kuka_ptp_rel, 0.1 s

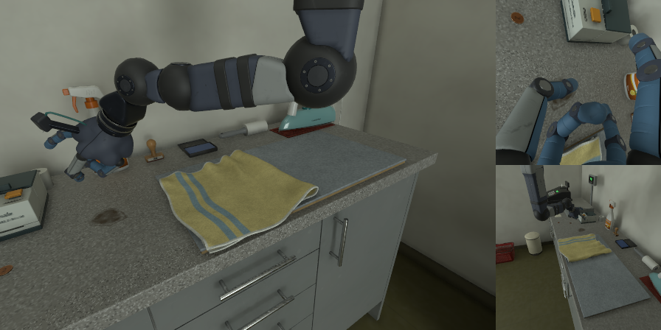R joints -63 -5 101 2 -50 89, 208 400 1044, 34 63 -70, 88 -47 0, 54, tips 0 -12 147, 86 0 147, 0 58 154, 21 0 94. Torso joints 641. Base. Camera -318 167 1267, 88 -18 -43, -22 -97 -5

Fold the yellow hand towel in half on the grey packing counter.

GRIP(68.4)
SET_middle({middle_x 0.0, middle_y 4.0, middle_z -1.2})
